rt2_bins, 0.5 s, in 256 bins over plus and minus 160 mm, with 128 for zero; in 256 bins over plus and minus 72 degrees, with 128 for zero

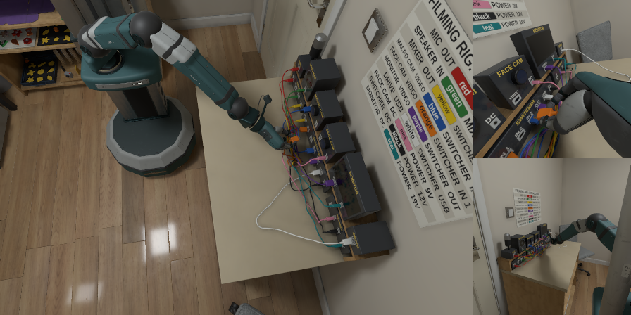R 520 660 108, -6 85 -53, 100 6 -2, 8, tips 14 30 124, 15 61 125, 7 45 63. Base. Camera 910 353 996, -37 10 -92, 17 99 4

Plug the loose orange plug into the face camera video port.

0 143 159 133 128 129 128 255 128 128 129 128 128 129 128 128 128 128 128 128
